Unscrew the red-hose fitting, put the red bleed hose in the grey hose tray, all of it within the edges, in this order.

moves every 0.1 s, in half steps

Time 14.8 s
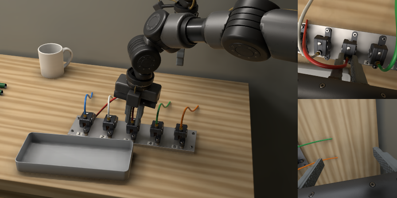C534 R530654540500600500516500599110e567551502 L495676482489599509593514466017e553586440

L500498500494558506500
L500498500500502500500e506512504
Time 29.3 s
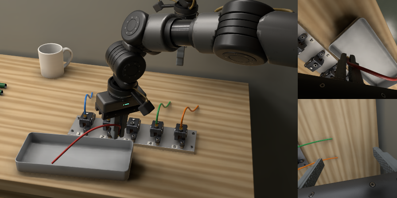C534 R530655540500600500516500599110e567551502 L486670459491599505413495451007e546582426

L502510500498528502500
L500518498498536502500e498514500
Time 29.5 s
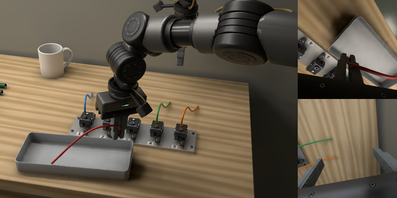C534 R530655540500600500516500599110e567551502 L486671459491599505409494460007e546582425

L500532498498534502500
L500542500498528502500
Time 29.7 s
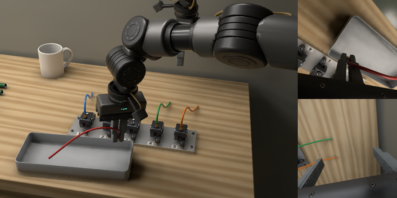C534 R530655540500600500516500599110e567551502 L486673459491599505405493469007e547585426

L500550500498516502500
L500550500
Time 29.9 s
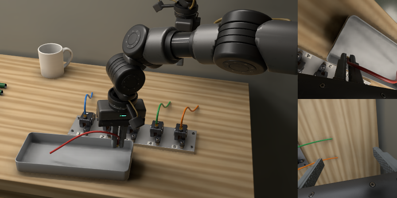C534 R530655540500600500516500599110e567551502 L486679459491599505403492478007e547589427

L500542502500502500500
L498530500
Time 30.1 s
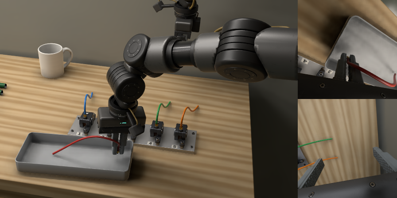C534 R530655540500600500516500599110e567551502 L487683459491599505403492479007e549593429

L500520500
L500512500
